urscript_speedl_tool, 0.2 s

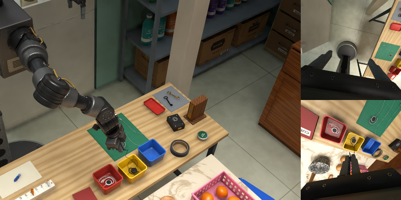R 12 1441 1140, 31 95 9, 18 -15 97, 6. L -265 1198 1832, 0 100 0, 64 0 -77, 110. Camera 1673, 7 70 71, 100 -10 0

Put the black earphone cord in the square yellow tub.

speedl(in_tool([-0.069, -0.120, 0.119, 0.01, 0.06, -1.13]), a=5) # right
rq_move(255) # right
speedl(in_tool([0.000, 0.000, 0.000, 0.00, 0.00, 0.00]), a=5) # left
rq_move(0) # left
